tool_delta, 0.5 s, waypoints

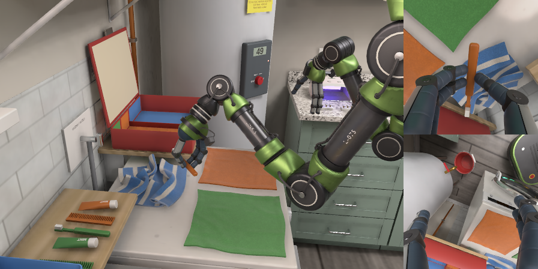R 389 435 1248, -16 98 13, 31 18 -93, 126, tips 0 -75 146, 12 74 147, -12 74 147. L -36 514 908, -15 99 7, -83 -9 -55, 9, tips 0 14 145, 12 -12 146, -12 -12 147. Base. Camera 628, 0 42 91, 100 -1 0

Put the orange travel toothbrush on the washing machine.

R500500500i500500500m500500500 L497291511513509565491t500491496i500508497m500509497 B500500500
